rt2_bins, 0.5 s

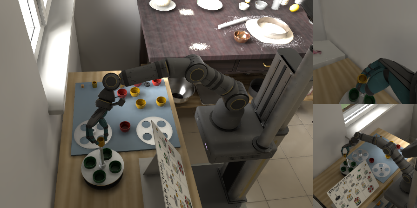R 633 170 243, -22 52 -82, 92 38 -1, 20, tips 13 23 104, 17 55 105, 4 56 105. Base. Camera 588 807 1095, -16 -68 -72, -99 15 8

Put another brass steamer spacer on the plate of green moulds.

0 128 128 128 128 128 128 238 128 128 128 128 128 128 128 128 128 128 128 128
